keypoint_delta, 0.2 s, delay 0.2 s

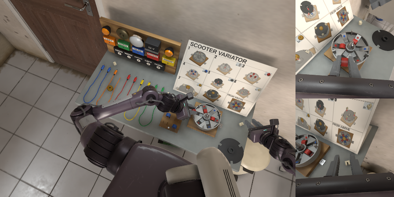R 475 976 313, -13 66 74, 98 0 18, 25. L 212 981 378, 71 69 10, 15 -1 -99, 17. Base. Camera 1093, -1 91 41, 100 1 0

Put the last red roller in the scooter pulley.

R500500500 L536498460494501554478500539 B500500500
